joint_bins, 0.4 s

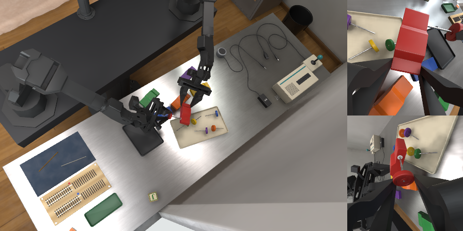R joints 32 25 98 79 31 145, 488 -82 116, 30 79 -54, 22 -61 -76, 29. L joints 40 35 79 38 31 147, 496 23 85, 27 -64 -72, -76 -60 25, 40. Camera 662 -415 1057, -15 34 -93, 67 73 16

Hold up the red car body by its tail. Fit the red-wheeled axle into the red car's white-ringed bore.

127 126 132 130 128 124 95 129 128 128 128 128 128 113
